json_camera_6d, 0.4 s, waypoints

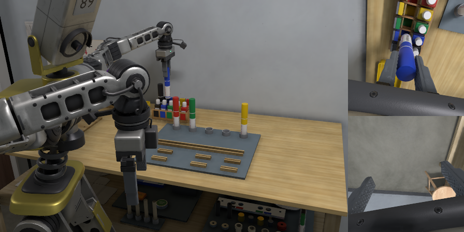R -72 127 734, 4 92 38, 6 -39 92, 110. L -34 -200 1753, 4 92 38, -37 37 -85, 26. Base. Camera 1524, -4 -92 -38
{"right": {"position": [-0.072, 0.127, 0.734], "rotation": [-0.998, 0.012, 0.065, 0.056, -0.386, 0.921], "gripper": 0.110}, "left": {"position": [-0.034, -0.200, 1.753], "rotation": [0.928, 0.105, -0.357, -0.370, 0.372, -0.852], "gripper": 0.026}, "base": [0.000, 0.000, 0.000]}

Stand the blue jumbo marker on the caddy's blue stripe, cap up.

{"right": {"position": [-0.072, 0.127, 0.734], "rotation": [-0.998, 0.012, 0.065, 0.056, -0.386, 0.921], "gripper": 0.110}, "left": {"position": [-0.034, -0.175, 1.766], "rotation": [0.929, 0.106, -0.355, -0.368, 0.372, -0.852], "gripper": 0.017}, "base": [0.000, 0.000, 0.000]}
